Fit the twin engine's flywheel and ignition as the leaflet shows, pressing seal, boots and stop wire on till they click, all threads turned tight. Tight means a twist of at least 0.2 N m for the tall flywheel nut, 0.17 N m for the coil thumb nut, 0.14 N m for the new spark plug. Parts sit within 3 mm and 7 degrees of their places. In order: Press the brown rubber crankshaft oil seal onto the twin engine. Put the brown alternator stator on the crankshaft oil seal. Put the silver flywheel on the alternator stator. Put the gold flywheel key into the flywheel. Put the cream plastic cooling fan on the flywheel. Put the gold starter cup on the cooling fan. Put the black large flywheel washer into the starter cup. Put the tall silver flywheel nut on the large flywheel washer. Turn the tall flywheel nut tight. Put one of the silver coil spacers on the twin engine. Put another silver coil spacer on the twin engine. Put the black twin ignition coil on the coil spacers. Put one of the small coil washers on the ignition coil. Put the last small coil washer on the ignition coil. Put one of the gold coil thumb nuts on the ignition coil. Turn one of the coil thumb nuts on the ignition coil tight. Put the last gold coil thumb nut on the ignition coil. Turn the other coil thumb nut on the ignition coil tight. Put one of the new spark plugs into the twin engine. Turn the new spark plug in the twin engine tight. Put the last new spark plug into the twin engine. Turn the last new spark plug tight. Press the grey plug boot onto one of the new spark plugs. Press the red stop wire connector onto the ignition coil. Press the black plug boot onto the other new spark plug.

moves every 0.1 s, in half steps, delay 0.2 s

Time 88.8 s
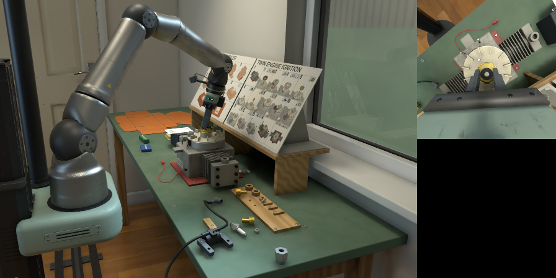C517 R496592594473596505515499599028e451500534

hold
R500500500500500500510
R500500500500500500509
hold
hold
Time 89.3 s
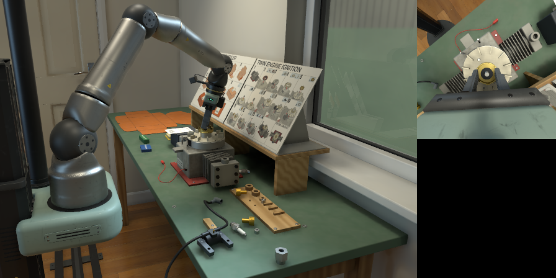C517 R496593594473596504515500599038e452500534

hold
R502486496
R504468486500498500500
R516476454500492498500
R528498416500488496500
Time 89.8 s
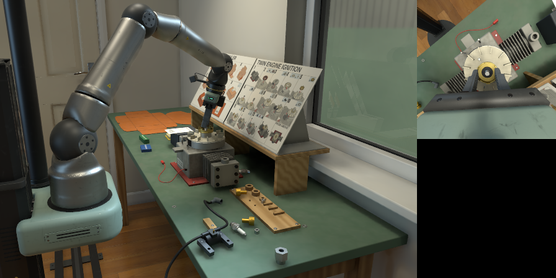C517 R497591593473596504515500599037e451499533

R536510392500486494500
R536512386500484494500
R536512388498484494500
R538512388498484494500e500484466
